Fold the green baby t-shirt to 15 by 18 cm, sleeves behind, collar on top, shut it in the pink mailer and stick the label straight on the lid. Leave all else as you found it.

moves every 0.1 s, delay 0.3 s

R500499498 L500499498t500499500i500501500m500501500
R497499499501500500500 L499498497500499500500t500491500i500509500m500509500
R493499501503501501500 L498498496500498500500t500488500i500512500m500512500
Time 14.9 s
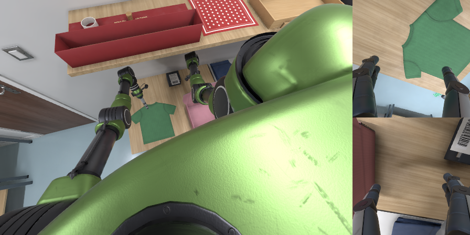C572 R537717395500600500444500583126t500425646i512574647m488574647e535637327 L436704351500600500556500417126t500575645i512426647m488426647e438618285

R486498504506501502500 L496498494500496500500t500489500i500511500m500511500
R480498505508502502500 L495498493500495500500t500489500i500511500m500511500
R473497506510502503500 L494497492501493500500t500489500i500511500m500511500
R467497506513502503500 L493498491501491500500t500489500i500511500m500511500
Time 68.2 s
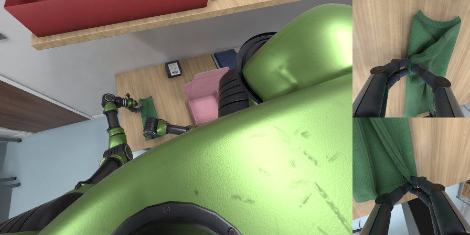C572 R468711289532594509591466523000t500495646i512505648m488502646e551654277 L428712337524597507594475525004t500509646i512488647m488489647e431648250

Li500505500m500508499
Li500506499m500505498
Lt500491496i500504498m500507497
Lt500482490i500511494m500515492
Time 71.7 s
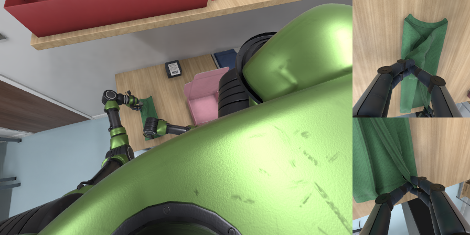C572 R468711289532594509591466523000t500495646i512505648m488502646e551654277 L431705338520598506595479525000t500501645i512499645m488494648e434649249

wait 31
L500499499500500499500t500482488i500511493m500518490
L499499499501500497500t500501496i500495498m500501496
L497500499501500496500t500517500i500479501m500488499
L496500498502500494500t500522502i500481502m500482500
L495501497502500492500t500528502i500479502m500476500
L495501497502500491500t500516501i500488501m500486500
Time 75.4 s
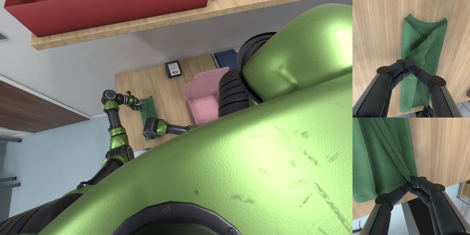C572 R468711289532594509591466523000t500495646i512505648m488502646e551654277 L431705337521598506594479525000t500502645i512498645m488494647e433649249

L494501497502500490500t500507500
L494501497503500490500
L493501497503500490500t500499500
L494501497503500490500
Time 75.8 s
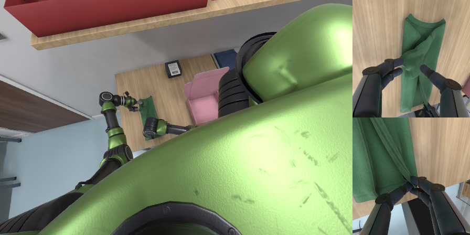C572 R468711289532594509591466523000t500495646i512505648m488502646e551654277 L429705337530595508592469524038t500529646i512475646m488473646e431648250

L494500497503500490500
L494501497503500490500
L494500497503500491500
L495500498502500492500
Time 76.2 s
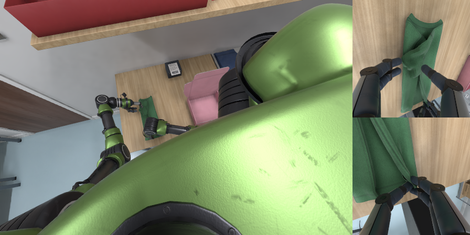C572 R468711289532594509591466523000t500495646i512505648m488502646e551654277 L427705336542590511587457523040t500529646i512472647m488472646e428647251

L497500498501500494500
L498500498501500495500
hold
hold
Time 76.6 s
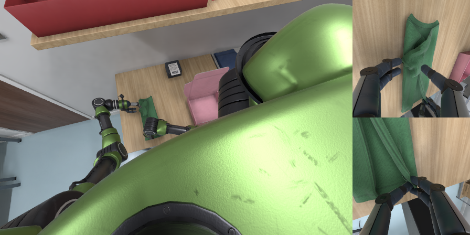C572 R468711289532594509591466523000t500495646i512505648m488502646e551654277 L425706336552584514582446521040t500529646i512472647m488472646e425646252

hold
L501500500500500502500t500497500i500503500m500503500
L501500500499500503500t500496499m500502500
L501501500498500505500t500488497i500509498m500508499
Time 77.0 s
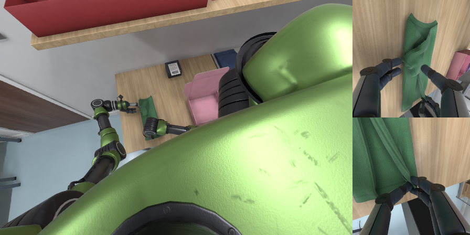C572 R468711289532594509591466523000t500495646i512505648m488502646e552654277 L425706335556582515579442521040t500529646i512472647m488472646e423645253

L502501499498500507500t500498499i500502499m500501500
L503503500498500509500t500492498i500507498m500507499
L504505500498500510500t500505502i500497501m500499501
L505507500497500511500
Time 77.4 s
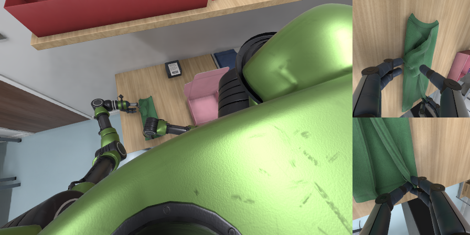C572 R468711289532594509591466523000t500495646i512505648m488502646e552654277 L425706335553584514581445521031t500524644i512476646m488475646e424646253

L505508500497500511500
L506509501497500511500
L505510501497500511500
L506511501498500510500
